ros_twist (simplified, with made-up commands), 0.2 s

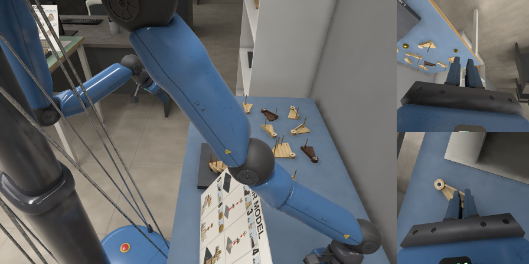R 147 -599 776, -44 23 -87, 46 89 0, 10. L 464 148 933, 52 -10 -85, 18 98 0, 16. Base. Camera -225 -547 1544, 62 46 -64, 59 -81 -2

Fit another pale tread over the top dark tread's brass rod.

right_twist: {linear: {x: 0.000, y: 0.000, z: 0.000}, angular: {x: 0.00, y: 0.00, z: 0.00}}
right_gripper: {position: 0.000}
left_twist: {linear: {x: 0.000, y: 0.000, z: 0.000}, angular: {x: 0.00, y: 0.00, z: 0.00}}
left_gripper: {position: 0.016}
cmd_vel: {linear: {x: 0.000, y: 0.000}, angular: {z: 0.00}}
